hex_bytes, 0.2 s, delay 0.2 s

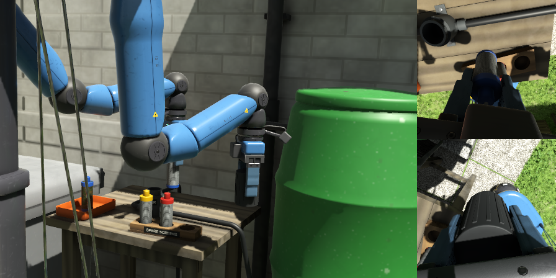R 110 308 1188, 0 100 0, 21 0 -98, 59. L -92 296 1433, 0 100 -1, 71 -1 -70, 36. Base. Camera 1297, 1 16 99, 100 -4 0

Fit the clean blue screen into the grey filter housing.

8008008008008008007B885C5F7822800800800FE7800800800
